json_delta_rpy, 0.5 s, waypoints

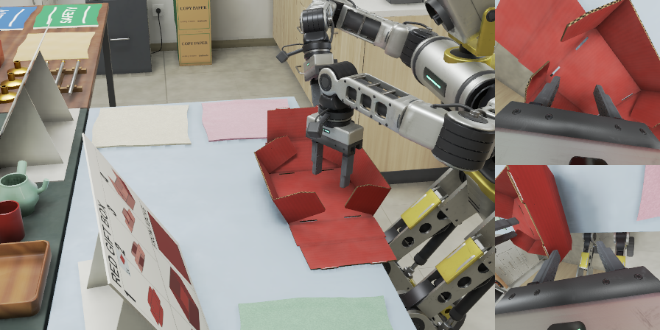R 347 -90 118, 0 49 -87, 0 -87 -49, 69. L 397 175 84, 2 1 -100, 55 -84 0, 65. Base. Camera 753 1302 739, -14 -87 -48, -99 16 -1

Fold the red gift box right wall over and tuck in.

{"right": {"position": {"x": 0.0, "y": 0.0, "z": -0.2}}, "left": {"position": {"x": 1.5, "y": 6.4, "z": 21.2}, "rotation": {"roll": -0.3, "pitch": 0.9, "yaw": 16.2}, "grip": 0.72}}
